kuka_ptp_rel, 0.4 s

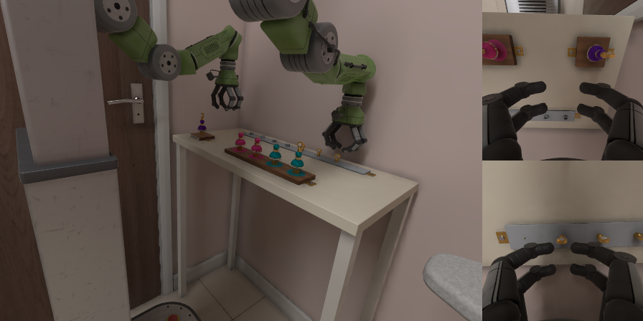R joints -5 32 19 40 143 112 59, 628 -145 42, 0 0 -100, 1 100 0, 22, tips 19 -19 131, 18 19 130, -18 18 130, -18 -18 130. L joints 10 -19 59 76 113 156 13, 447 261 123, 0 0 -100, 1 100 0, 45, tips 18 30 131, 18 -31 131, -18 -31 131, -18 31 131. Torso joints 835. Base. Camera -159 -523 257, 63 70 -32, 76 -65 7

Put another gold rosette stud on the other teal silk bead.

R: PTP_REL {A1 0.02, A2 0.06, A3 -0.15, A4 -0.03, A5 0.09, A6 -0.18, A7 0.08}
R: GRIP(21.9)
L: GRIP(45.6)
